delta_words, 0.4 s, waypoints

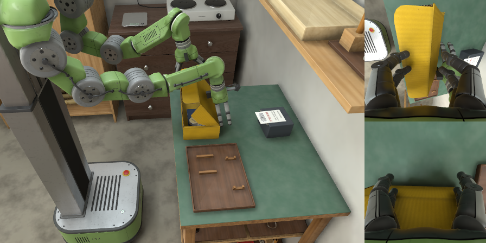R 179 823 945, 23 97 9, 8 7 -99, 126, tips 18 -73 147, 18 73 147, -18 73 146, -18 -73 146. L 42 677 1010, 25 97 1, 97 -25 5, 64, tips 19 40 146, 18 -40 147, -18 -39 147, -18 40 146. Base. Camera 894, 0 68 73, 100 0 0

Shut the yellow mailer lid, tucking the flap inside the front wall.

R left 2 down 2 tipaway 0t500500500i500499500m500499500r500500500 L left 15 down 40 tipright 1 close 1t500501500i500499500m500499500r500501500 B500500500
